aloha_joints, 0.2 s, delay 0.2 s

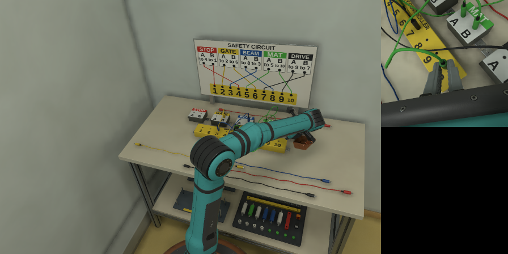R joints 32 7 104 42 78 71, 677 -209 95, 28 59 -76, 91 -42 0, 12. Base. Camera -440 -353 1150, 66 38 -66, 39 -91 -14
[0.551, 0.129, 1.813, 0.725, 1.362, 1.240, 0.11, 0.000, 0.000, 0.000]

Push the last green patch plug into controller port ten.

[0.554, 0.144, 1.849, 0.748, 1.331, 1.199, 0.00, 0.000, 0.000, 0.000]
